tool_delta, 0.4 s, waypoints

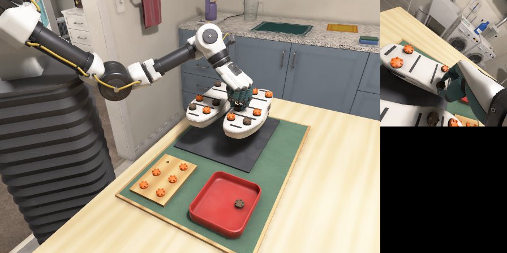R 135 431 751, 0 100 0, 79 0 -62, 10, tips 14 29 124, 15 63 126, 7 45 62, -10 43 56, -22 42 51. Base. Camera 1445, -2 56 83, 100 4 0

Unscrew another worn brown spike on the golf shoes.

R500500500500500408490t501513496i501488496m500500499r499500500l501499501 B500500500
